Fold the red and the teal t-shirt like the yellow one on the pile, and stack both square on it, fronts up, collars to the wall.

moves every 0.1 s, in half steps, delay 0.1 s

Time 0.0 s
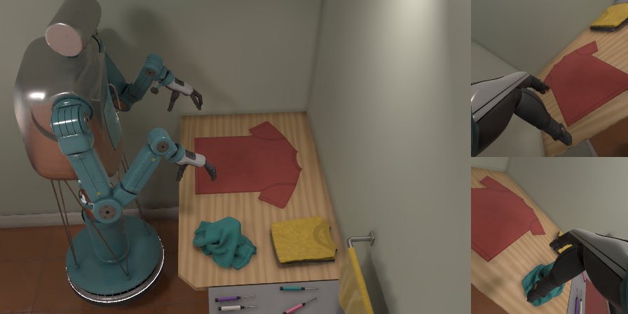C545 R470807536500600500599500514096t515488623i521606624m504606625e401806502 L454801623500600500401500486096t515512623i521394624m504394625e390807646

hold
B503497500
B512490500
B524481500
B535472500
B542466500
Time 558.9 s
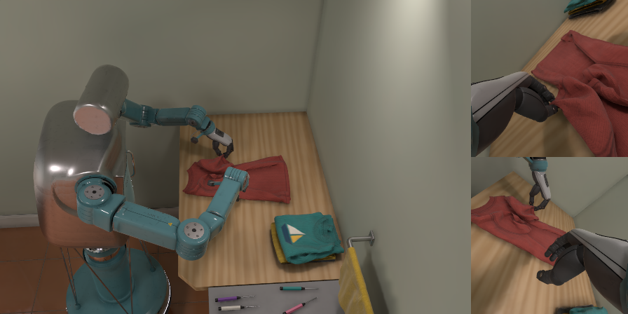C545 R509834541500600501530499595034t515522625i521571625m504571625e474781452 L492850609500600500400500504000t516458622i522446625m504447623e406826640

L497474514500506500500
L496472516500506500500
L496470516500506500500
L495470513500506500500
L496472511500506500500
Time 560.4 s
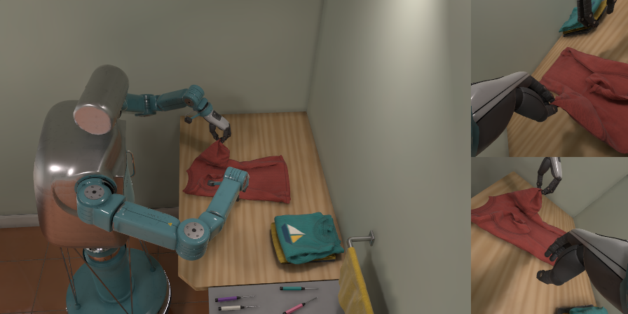C545 R509834541500600501530499595034t515522625i521571625m504571625e474781452 L489832610500600500402500521000t515458622i521445625m504448623e410818647

L501494494500502500500
hold
hold
hold
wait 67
L499496490
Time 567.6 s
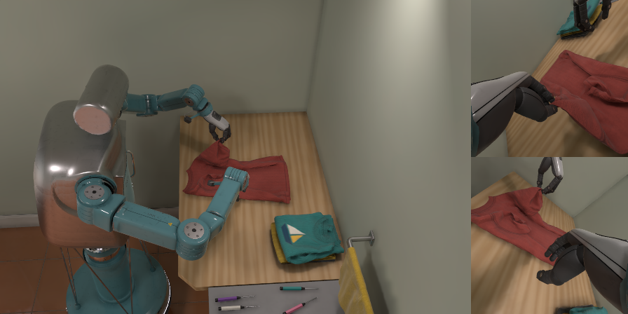C545 R509834541500600501530499595034t515522625i521571625m504571625e474781452 L489831609500600500402500522000t515458622i521445625m504448623e411818646

L499492481500502500500
L501490475500504500500
L500490472500506500500
L498492471
L499494469500504500500
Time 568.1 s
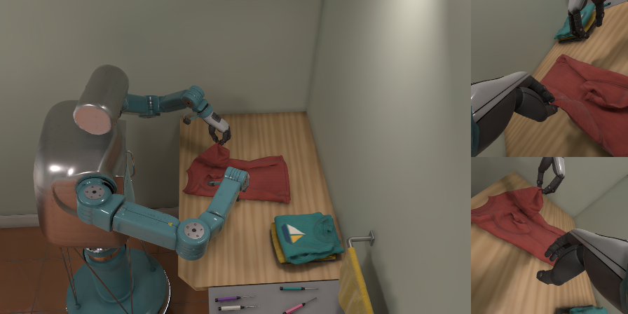C545 R509834541500600501530499595034t515522625i521571625m504571625e474781452 L488829603500600500403500525000t515458622i521445625m504448623e415818644

L500496468500506500500
L500498468500506500500
L498502467503506499500
L499508465504504500500
L498514464506504501500
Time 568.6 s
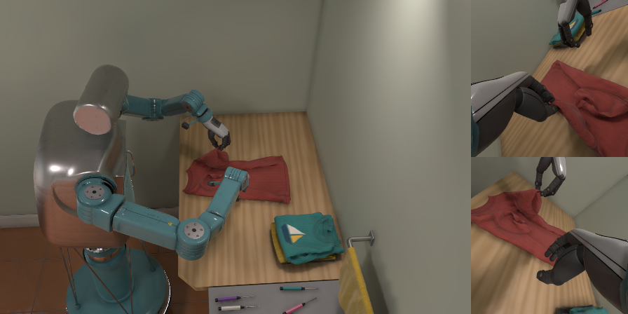C545 R509834541500600501530499595034t515522625i521571625m504571625e474781452 L488829594500600502404500530000t515458622i521445625m504448623e419819640

L499520465507504500500
L499524465507504500500
L498526464506504501500
L497528466506506501500
L498528467505506499500
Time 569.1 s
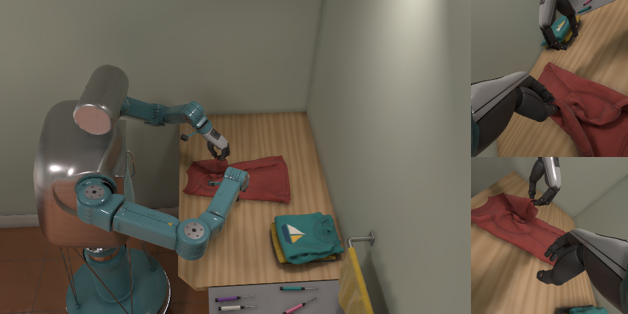C545 R509834541500600501530499595034t515522625i521571625m504571625e474781452 L488835585500600508406497533000t515458622i521445625m504448623e422822635

L499526469507504500500
L498526471507502500500
L498524471507502500500
L499526474506502501500
L500524477506502501500
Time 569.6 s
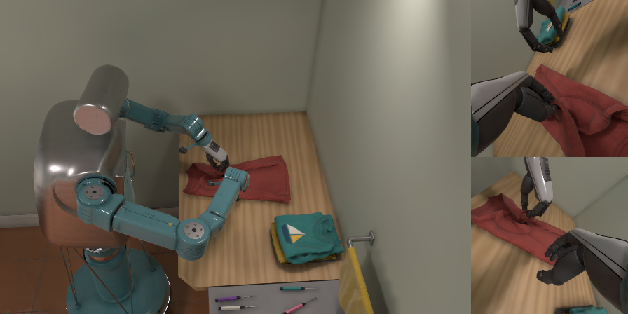C545 R509834541500600501530499595034t515522625i521571625m504571625e474781452 L487842578500599515407495536000t515458622i521445625m504448623e424825630

L499524478507502500500
L499522478505502499500
L498522480504502500500
L498520483504502500500
L499518486504502500500
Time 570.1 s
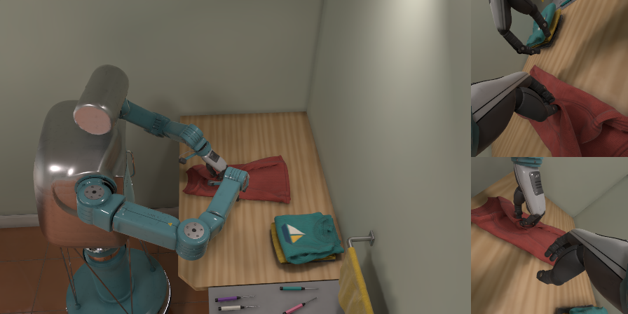C545 R509834541500600501530499595034t515522625i521571625m504571625e474781452 L487848573500598520407493537000t515458622i521445625m504448623e424827625

L500512493
L499504497
L500500500
hold
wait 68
L499504502
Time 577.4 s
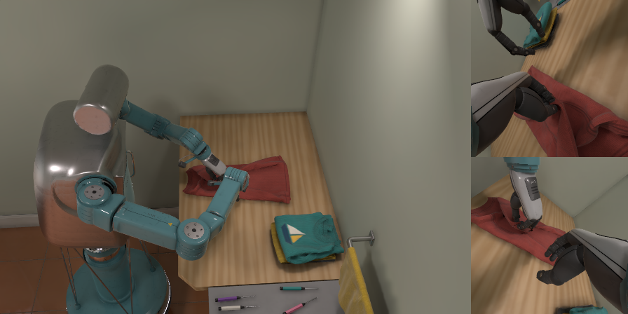C545 R509834541500600501530499595034t515522625i521571625m504571625e474781452 L487849572501598521407493537000t515458622i521445625m504448623e424827625

L501506503
L501508505
L501508505
L500508504
L500508504500502500500m500501500
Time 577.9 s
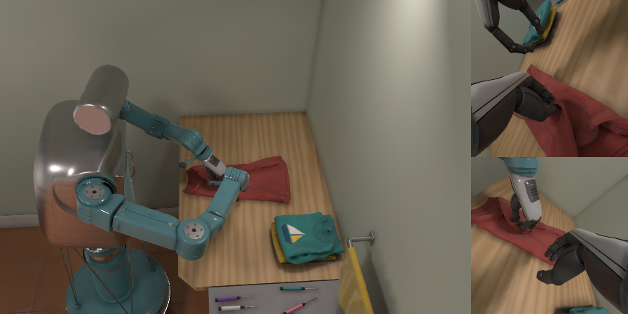C545 R509834541500600501530499595034t515522625i521571625m504571625e474781452 L487851573501598521407493537000t515458622i521445625m504448623e423828625

Lt501493497i499508496m500499500
Lt500502501i500500499m500495502
Lt500508502i500495500m500492502
Lt500510502i500495500m500492502
Lt500509502i500495501
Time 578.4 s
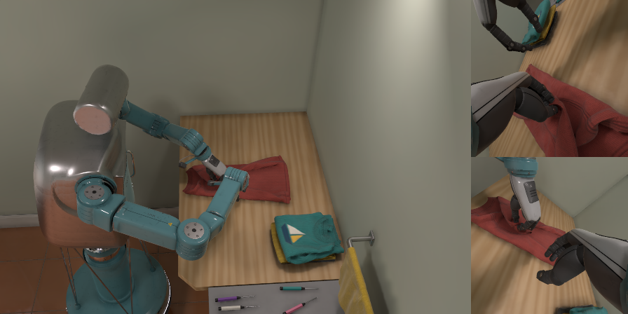C545 R509834541500600501530499595034t515522625i521571625m504571625e474781452 L487851573501598521408493538007t515463624i521442625m504441625e423828626

Lt500504500m500498500
Lt500501500
Lt500502500i500498500m500498500
Lt500503500i500497499m500496500
Lm500497500
Li500498500
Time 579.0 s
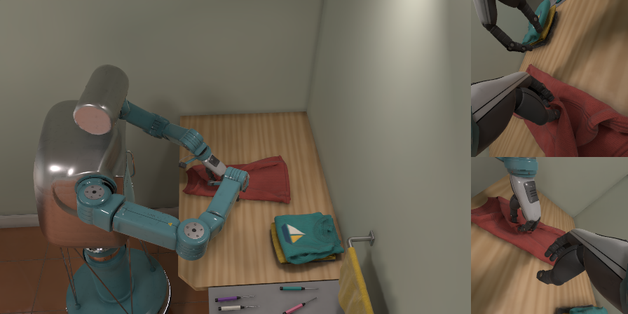C545 R509834541500600501530499595034t515522625i521571625m504571625e474781452 L487851573501598521408493538018t515470624i521437625m504436625e423828626

Lt500503500i500497500m500498500
Lt500504500i500496500m500496500
hold
hold
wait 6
R503502502 L500482500t501502500i500499500m500499500
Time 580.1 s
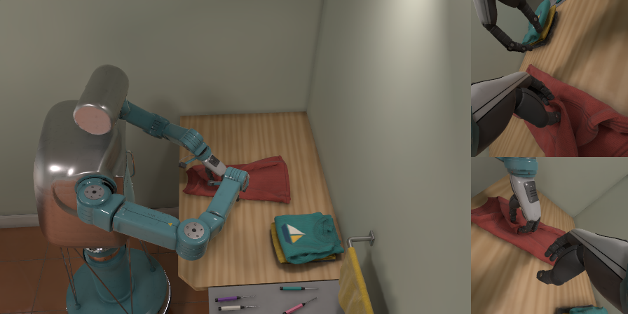C545 R509834541500600501530499595034t515522625i521571625m504571625e474781452 L487851573501598521408493538026t515474624i521432625m504432625e423828626

R506502506 L500466500499498502500t501503500i500497500m500498500
R506502506500498500500 L500458500
R506502506i500501500 L500462500t500502500m500498500
R507502508500498500500 L502468504499506502500
R507502508500498500500 L505474507495510501500
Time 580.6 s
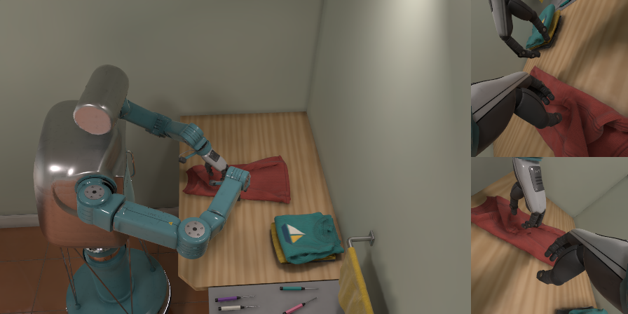C545 R510835543500600501529499596034t515522625i521571625m504571625e475782455 L487843573500598520408492538032t515476624i521430625m504430625e427825625

R509504508500498500500 L510478515492514502500
R509504508500496500500 L516480521490516501500t500501500i500499500m500499500
R508504509 L524482527490516501500
R508502509 L528484535490518501500
R511502509500498500500 L533484539489518503500
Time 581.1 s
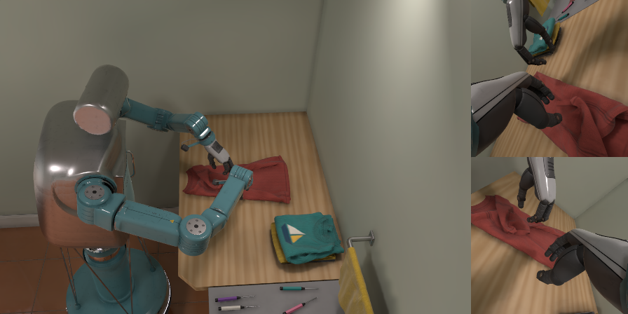C545 R512836545500600500527500596034t515522625i521572625m504571625e475783458 L491838578501599513414494550033t515477624i521429625m504429625e427821631

R510502510500496500500 L535486543489518503500t500501500i500499500m500499500
R510504510 L536490546489518503500
R510504510498498499500 L536492546490520501500t500501500
R510504510498496499500 L534494540490520501500
R511504509t500499500m500501500 L532498537493520500500
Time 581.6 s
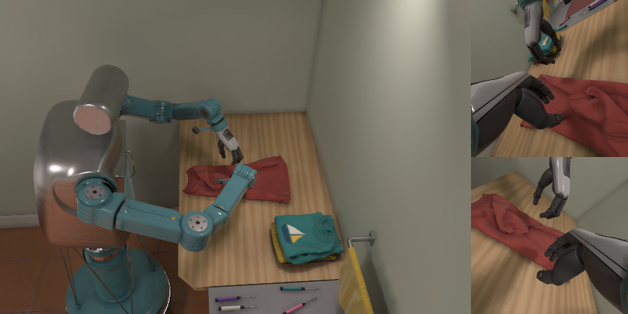C545 R515837548500600500525500597034t515522625i521572625m504571625e476783462 L500835589500600503424498565035t515478624i521428625m504428625e428816637

R511504509500498500500 L528500535496520500500
R508504509500498500500 L528502532497520501500t500501500
R508504509500496500500 L526502531500522500500
R509504508 L525504528500522500500
R509502508 L524506527500520500500
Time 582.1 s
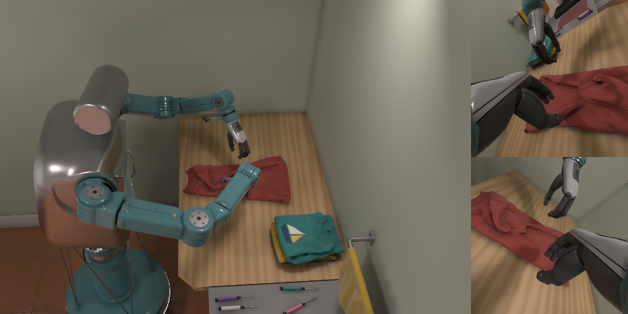C545 R518838550500600500522500598035t515522625i521572625m504572625e476784466 L508835598500600500438500578036t515479624i521428625m504428625e432811637

R509502508500498500500 L522506526500518500500i500499500m500499500
R508504509 L521508524503518499500
R508504509500498500500 L521508524501518498500
R508504507500498500500 L520510521500516500500
R508502507i500501500 L517510519500514500500
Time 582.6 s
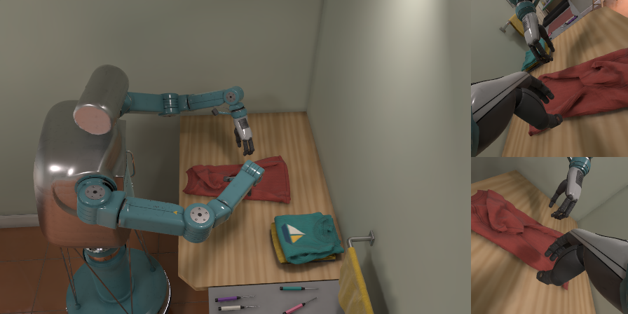C545 R520838552500600500520500598035t515522625i521572625m504572625e477785470 L513837604500600500452500588037t515479624i521427625m504427625e438807635

R506502506500498500500 L515510518502514501500
R506502506 L513510517500512500500
hold
L502502504
hold
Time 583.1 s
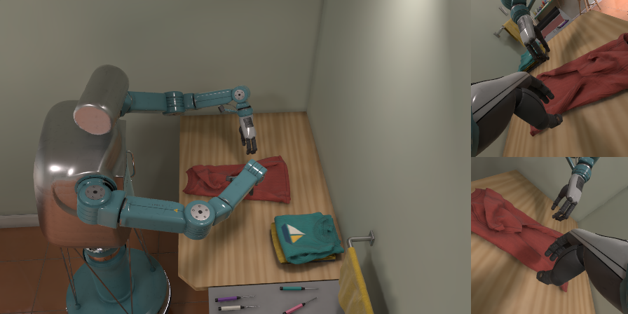C545 R521839553500600500519500598036t515522625i521573625m504572625e477785473 L517839608499600500460500592037t515479624i521427625m504427625e441804633

hold
hold
B504501500
B515504500
B530508500
R505504503500498500500 B542512500
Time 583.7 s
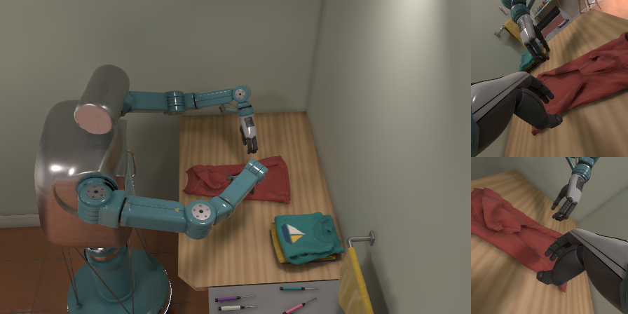C545 R525838555500600500519500598036t515522625i521573625m504572625e483785475 L520838609500600500460500592037t515479624i521427625m504427625e447804636

B549515500
R500500500500500500500 B550515500
B545513500
B533510500
B518506500
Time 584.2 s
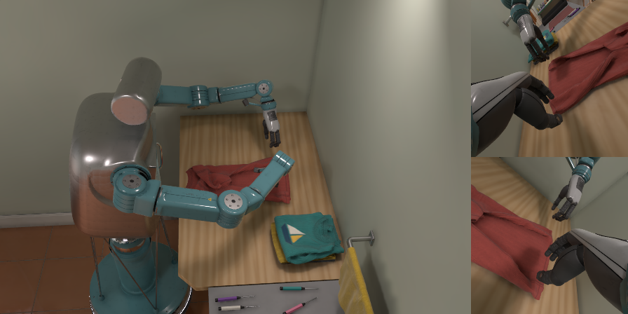C545 R550839566500600500518500598036t515522625i521573625m504572625e506785485 L545839620499600500460500592037t515479624i521427625m504427625e471804646

hold
hold
hold
hold
hold
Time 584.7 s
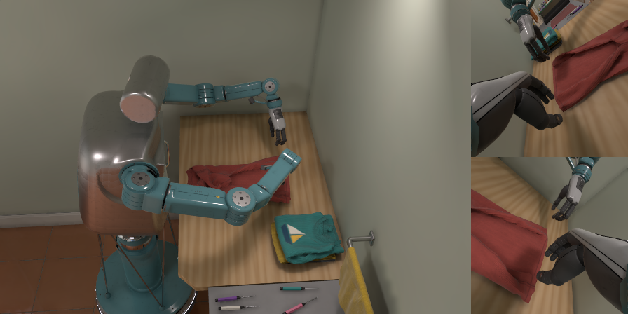C545 R551839567500600500518500598036t515522625i521573625m504572625e507785486 L547839621499600500460500592037t515479624i521427625m504427625e471804647

hold
hold
R502506497500498500500 L502506497500502500500
R505512491500496500500 L502510492500506500500i500501500m500501500
R505516487500494500500 L502514488500508500500t500496500i500502500
R505518487500492500500 L503516486500508500500t500499500i500501500m500502500
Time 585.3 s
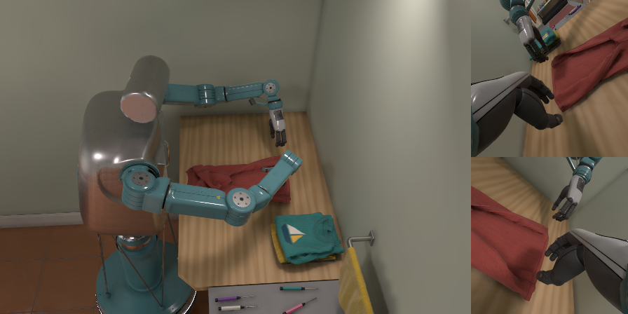C545 R552841565500600500516500599036t515522625i521573625m504572625e507787486 L547841620499600500463500593036t515478624i521428625m504427625e472804645

R504522489500492500500 L503520486500510500500t500497500i500501500
R506522490500492500500 L504522489500510500500t501492499i500505499m500503499
R506524490500492500500 L502524488500510500500t500499500i500501500m500501500
R503524490500490500500 L501524489501510498500t500494499i500504499m500503499
R502526492500492500500 L502526492501512498500t500502501i500498501m500499501
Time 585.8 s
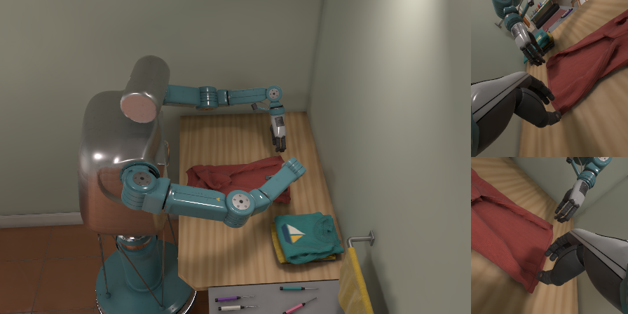C545 R553847562500600500508500600036t515522625i521573625m504572625e506790487 L548846617500600500471500596028t516473624i521431625m504430625e475804642

R503526495500492500500 L501526494500510500500t500496500i500502500m500501500
R502526497 L501526494500508500500t500503501i500499501
R501524498 L502528497i500501500
R501522498 L501528498m500501500
R500522500 L499526497
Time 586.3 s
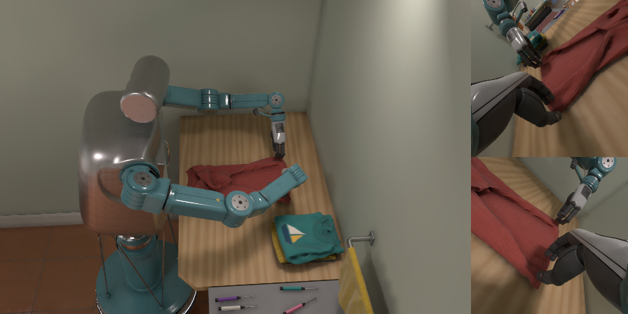C545 R554853561500600500505500600036t515522625i521573625m504572625e505794490 L548854615500600500477500597028t515474624i521431625m504431625e476805638

R500520500 L498524499
R500518500 L500518500
L500512500
R500504500
hold
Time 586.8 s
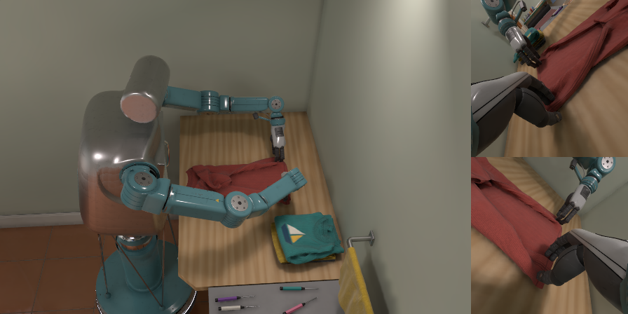C545 R554857561500600500505500600036t515522625i521573625m504572625e504795491 L548858615500600500477500597028t515475624i521431625m504431625e476806637

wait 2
L500502500
L500504500
L500506500
hold
L500506500
hold
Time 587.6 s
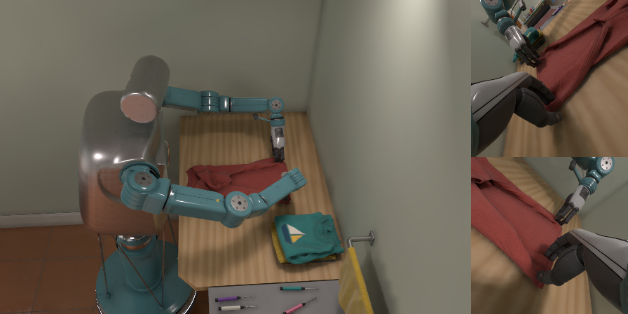C545 R554857561500600500505500600036t515522625i521573625m504572625e504795491 L548858615500600500477500597028t515475624i521431625m504431625e476806637

hold
Lm500500501
L500504500500500500500
Li500500501
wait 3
R497502501t500502500i500498500m500498500 L500508500t500499500i500502500m500500501
Rt501505499m500499500 Lt500497500m500502500
R497504501t500503500m500498500 Lt500495499i500504499
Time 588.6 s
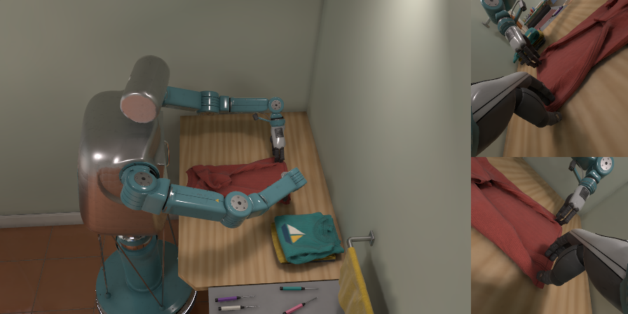C545 R554857561500600500505500600034t515522625i521572625m504572625e504795490 L548858615500600499477501597026t515474624i521434626m504433625e476806637

R497504501t500503500 Lt500498500i500501500
Rt501508498i500495499m500497499 L501508503t500498500i500502500m500501500
Rt501516496i500490498m500494498 Lt500493498i500505499m500503499
Rt501517495i500489497m500493498 L499508502t500499500i500501500m500501500
Ri500492498 Lt500493498i500505498m500502499
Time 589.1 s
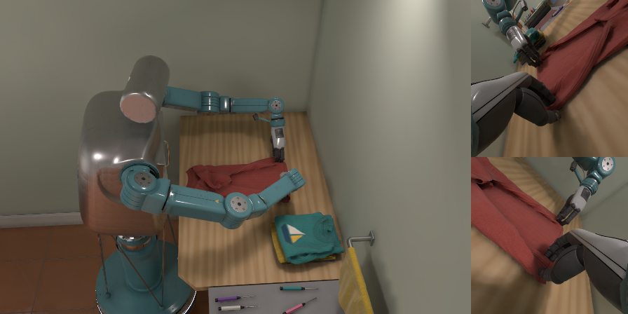C545 R553857561500600500505500600016t516535622i521564624m504567624e504796490 L549859614500600499477501597016t515468624i521437625m504436625e477806636

R501500503t501507498i500494499m500496500 Lt500502501i500500501m500500501
Rm500497500 L499506502t500499500i500501500
Rt500503500i500497500m500497500 Lt500494498i500504499m500502500
Rm500497500 Lt501485495i500509497m500505498
Rt500505499i500495499m500497500 Lt501485495i499509497
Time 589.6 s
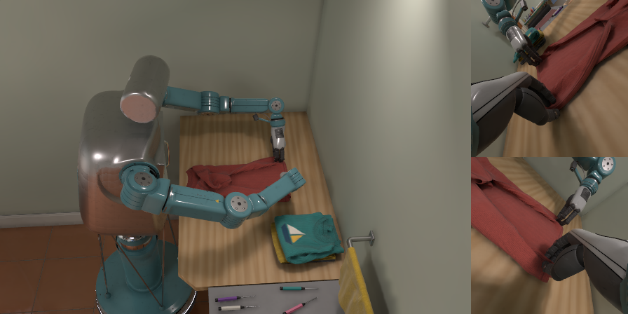C545 R553857562500600500505500600002t516543620i521558623m504561623e504796490 L549859614500600500477500597010t516464623i521441624m504438624e477806636

Rm500497500 Lt501490497
R501500503t500506498i499494498m500497499 L500504500i499505499m500502500
Rt500507498i499493498m500497499 Lt501493498
Rm500497499 Li500506498m500502500
Rt501508498 Lt501491497i500507498m500502500
